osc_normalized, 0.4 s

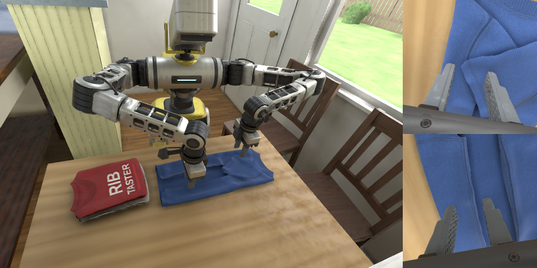R 437 -30 838, -8 -1 -100, -99 -13 8, 32. L 318 189 837, -9 -1 -100, 99 14 -9, 38. Base. Camera 857 -126 1395, -74 21 -64, 20 98 9

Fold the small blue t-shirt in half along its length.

[-0.007, 0.022, -0.154, 0.000, 0.000, 0.000, 0.42, 0.000, -0.022, -0.139, 0.000, 0.000, 0.000, 0.31, 0.000, 0.000, 0.000]
